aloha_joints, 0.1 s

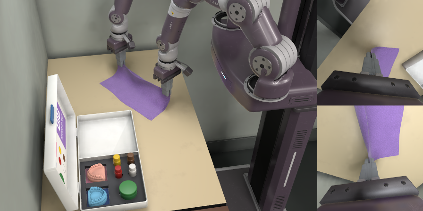R joints 19 49 22 88 1 21 35, 453 -324 63, 1 0 -100, 81 58 1, 2. L joints -52 40 35 86 -1 19 -2, 302 -112 64, 0 1 -100, 82 58 1, 2. Torso joints 762. Base. Camera 530 1082 1088, -12 -73 -67, -99 16 0
[-0.900, 0.705, 0.605, 1.506, -0.024, 0.329, -0.035, 0.03, 0.333, 0.856, 0.386, 1.528, 0.015, 0.360, 0.603, 0.02, 0.762, 0.000, 0.000, 0.000]

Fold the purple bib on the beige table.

[-0.978, 0.780, 0.618, 1.457, -0.007, 0.284, 0.024, 0.06, 0.396, 0.885, 0.432, 1.544, 0.005, 0.268, 0.547, 0.01, 0.762, 0.000, 0.000, 0.000]
